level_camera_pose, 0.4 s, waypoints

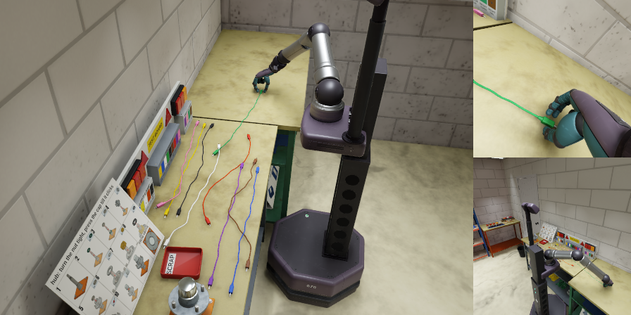R 142 1194 2128, -3 99 -10, -95 0 31, 24, tips 15 28 124, 24 65 126, 6 69 125, -10 41 66, -21 39 59. Base. Camera 2070, 0 62 78, 100 0 0
R536798782497599490405500531024t500500500i500500500m500500500r500500500l500500500 B500500500

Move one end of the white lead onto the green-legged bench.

R533784775497599490405500531004t501509498i499495499m500493499 B499500500
